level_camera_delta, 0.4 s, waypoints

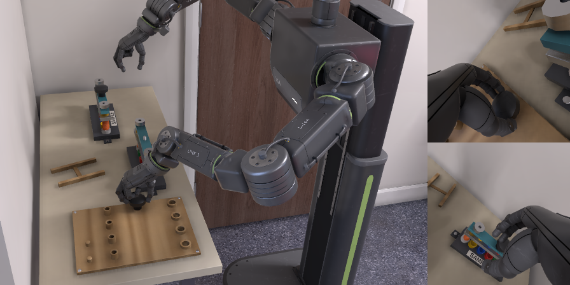R -218 642 1429, 0 100 0, -96 0 -27, 35, tips 13 15 104, 20 63 105, 5 63 105, -8 34 55, -18 33 50. L -157 825 1035, 0 100 0, 100 0 1, 41, tips 13 -13 105, 20 -67 106, 5 -65 105, -8 -34 55, -18 -33 50. Base. Camera 856, 2 53 85, 100 -4 0

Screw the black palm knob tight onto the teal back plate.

R500500500500500500499t500500500i500500500m501501500r500500500l500500499 L500500500500500500484t500492499i499506499m500504499r500500499l501500499 B500500500
